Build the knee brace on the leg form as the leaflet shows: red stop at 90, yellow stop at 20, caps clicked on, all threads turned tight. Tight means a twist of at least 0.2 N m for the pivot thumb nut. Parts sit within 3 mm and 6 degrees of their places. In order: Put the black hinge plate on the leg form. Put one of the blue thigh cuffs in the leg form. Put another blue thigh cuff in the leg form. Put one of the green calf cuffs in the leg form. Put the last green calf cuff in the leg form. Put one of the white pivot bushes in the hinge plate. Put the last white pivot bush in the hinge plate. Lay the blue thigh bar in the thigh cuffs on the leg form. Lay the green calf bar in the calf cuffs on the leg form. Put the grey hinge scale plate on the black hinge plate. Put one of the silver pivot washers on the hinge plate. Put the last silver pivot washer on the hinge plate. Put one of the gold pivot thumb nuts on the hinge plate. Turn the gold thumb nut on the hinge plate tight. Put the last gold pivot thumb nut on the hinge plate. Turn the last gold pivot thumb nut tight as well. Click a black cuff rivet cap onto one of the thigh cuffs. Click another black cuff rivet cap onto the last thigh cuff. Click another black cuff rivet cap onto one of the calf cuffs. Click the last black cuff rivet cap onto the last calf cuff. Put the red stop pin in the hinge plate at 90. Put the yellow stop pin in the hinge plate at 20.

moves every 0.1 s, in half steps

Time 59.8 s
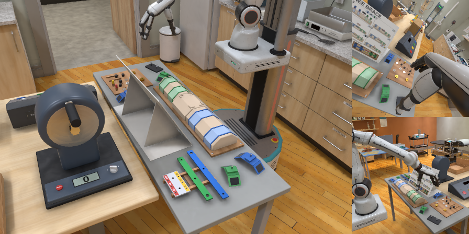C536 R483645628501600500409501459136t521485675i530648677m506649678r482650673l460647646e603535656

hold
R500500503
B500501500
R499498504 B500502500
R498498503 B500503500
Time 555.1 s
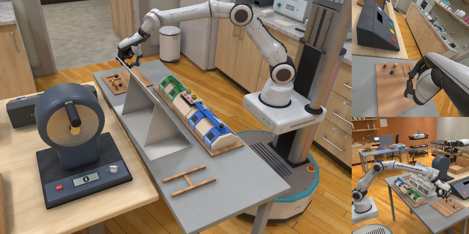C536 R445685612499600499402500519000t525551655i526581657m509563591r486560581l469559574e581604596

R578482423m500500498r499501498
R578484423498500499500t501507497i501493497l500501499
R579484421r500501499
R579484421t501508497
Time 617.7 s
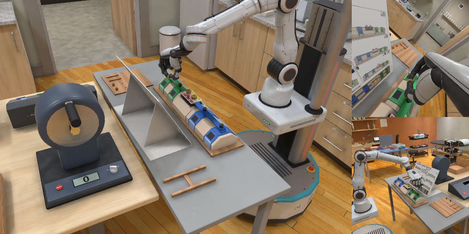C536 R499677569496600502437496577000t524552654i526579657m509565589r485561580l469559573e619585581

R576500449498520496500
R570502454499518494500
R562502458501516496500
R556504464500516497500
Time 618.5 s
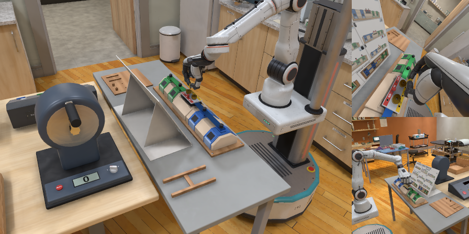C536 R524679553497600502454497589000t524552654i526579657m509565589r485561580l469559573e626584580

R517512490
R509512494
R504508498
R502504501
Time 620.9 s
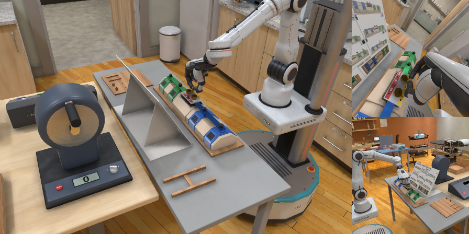C536 R526682551498600502455497589000t524552654i526579657m509565589r485561580l469559573e626584580

R500504500
R502506501
R502506501
R502506501
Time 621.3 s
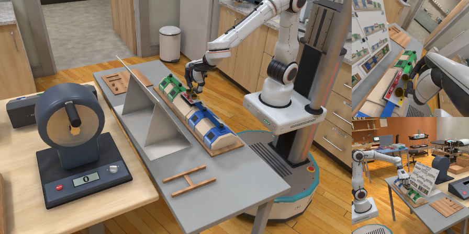C536 R526683551499600502455498589000t524552654i526579657m509565589r485561580l469559573e625584579

hold
hold
hold
hold
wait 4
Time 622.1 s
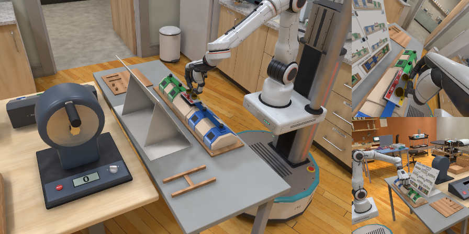C536 R526683551499600502455498589000t524552654i526579657m509565589r485561580l469559573e625584579

R500504503500500503500
R500508503
R502508501500500503500
R502506501
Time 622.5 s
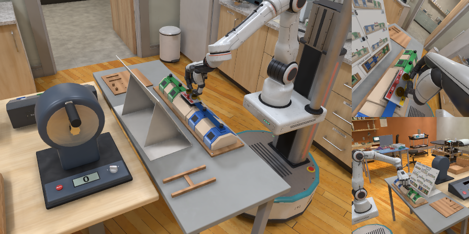C536 R526685551497600502455497589000t524552654i526579657m509565589r485561580l469559573e625584579

hold
Rt501505498i501495497
Rt500502499i500498499
Rt500499500i500501500
Rt500499500i500501500
Rt500498500i500502500
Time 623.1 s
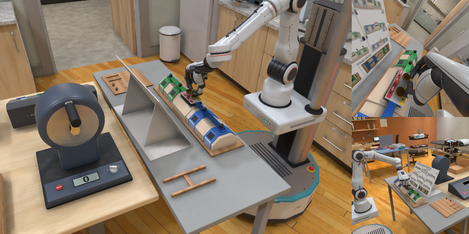C536 R526685551497600502455497589001t524550654i526581657m509565589r485561580l469559573e625584579

Rt500498500i499502500
Rt500498500
Rt500499500i500503500m500499503r500499502l500499502
Rt500501500i500502500m500498509l501497504
Rm500497511r500498508l502496505
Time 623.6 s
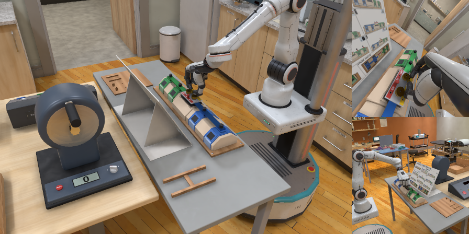C536 R526685552497600502455497589004t524548654i525584657m509563593r486560582l469558575e625584579

Rm499499510r500499506l501498507
Rt500500501m500500503
Rm500500503r500500503l500501504
R500494500m500500503r500500503l501500503
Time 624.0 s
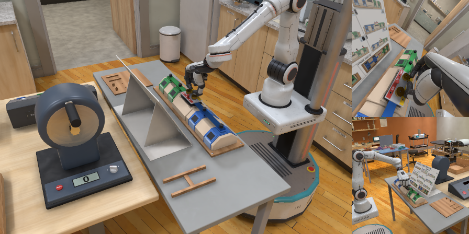C536 R526685552497600502455497589003t524549655i526585657m509562601r486559588l469556581e625584579

R502476501r500500503
R505456503t500497500i499502500m500501502r500500503l501500502
R514440508t500492500i499508500r500499502
R523432512t499486502i498513500r500499502
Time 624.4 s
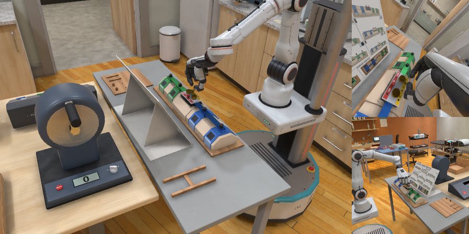C536 R527677552497600502455497589008t524545655i525588657m509562605r486558593l470556585e629583581

R533434519t499485502i498514501
R538442522t499490501
R539454521
R536462518
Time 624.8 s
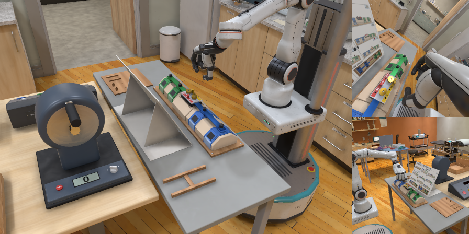C536 R535664556496600502455497589030t523531657i523602658m509562605r486558593l470556585e638583588

R530470517
R527474514
R522482511
R516486509
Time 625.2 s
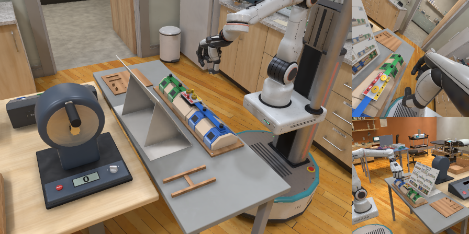C536 R540659559496600502455497589030t523530657i523602658m509562605r486558593l470556585e644583593

hold
R502498501
hold
hold
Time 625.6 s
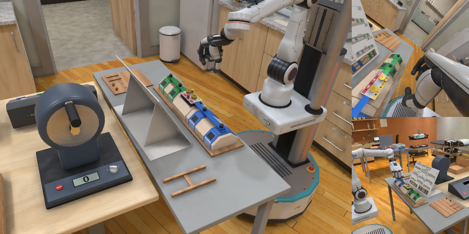C536 R541658559497600502455497589030t523530657i523602658m509562605r486558593l470556585e644583593

hold
hold
hold
hold
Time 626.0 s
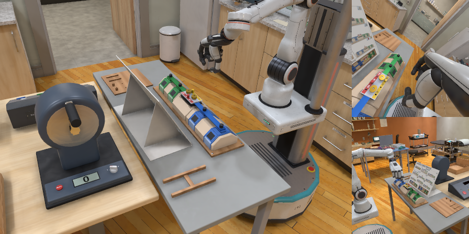C536 R541658559497600502455497589030t523530657i523602658m509562605r486558593l470556585e644583593

hold
hold
hold
hold
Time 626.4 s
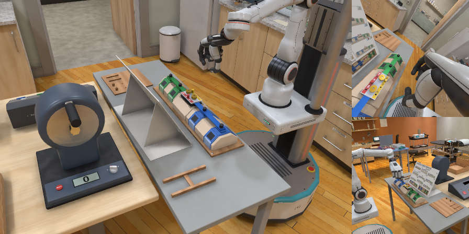C536 R541658559497600502455497589030t523530657i523602658m509562605r486558593l470556585e644583593

done
